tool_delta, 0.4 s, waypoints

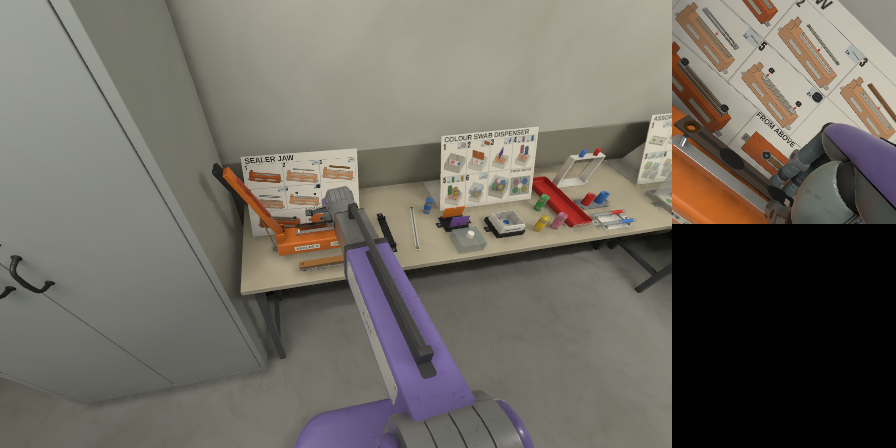R -25 751 711, 0 100 0, -18 0 98, 11, tips 15 35 122, 23 61 122, 6 60 123, -8 28 66, -16 31 57. Base. Head -10 47. Camera 867, 0 73 68, 100 0 0

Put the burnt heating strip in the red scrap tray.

R494487483500500500489t502520492i499489497m500489495r500500497l500500500 B500500500
